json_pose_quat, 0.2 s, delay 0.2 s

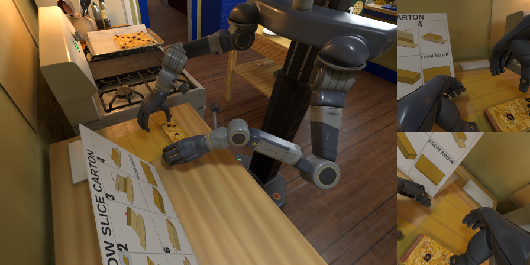R 550 -106 973, -9 0 -100, 100 -1 -9, 72, tips 16 3 124, 21 90 125, 4 90 126, -13 90 122, -28 93 108. L 541 15 933, 20 -60 -77, -97 1 -25, 70, tips 15 -4 125, 21 -89 126, 4 -90 125, -12 -90 122, -27 -88 110. Base. Camera 756 466 1499, -41 -59 -69, -83 55 2
{"right": {"position": [0.550, -0.106, 0.973], "rotation": [0.031, -0.709, -0.704, 0.033], "gripper": 0.072, "thumb": [0.016, 0.003, 0.124], "index": [0.021, 0.090, 0.125], "middle": [0.004, 0.090, 0.126], "ring": [-0.013, 0.090, 0.122], "little": [-0.028, 0.093, 0.108]}, "left": {"position": [0.541, 0.015, 0.933], "rotation": [0.138, 0.634, -0.696, 0.307], "gripper": 0.070, "thumb": [0.015, -0.004, 0.125], "index": [0.021, -0.089, 0.126], "middle": [0.004, -0.090, 0.125], "ring": [-0.012, -0.090, 0.122], "little": [-0.027, -0.088, 0.110]}, "base": [0.000, 0.000, 0.000]}

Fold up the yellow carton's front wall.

{"right": {"position": [0.550, -0.106, 0.974], "rotation": [0.031, -0.709, -0.704, 0.032], "ring": [-0.013, 0.091, 0.122]}, "left": {"position": [0.542, 0.015, 0.919], "index": [0.021, -0.090, 0.126], "little": [-0.027, -0.091, 0.109]}}
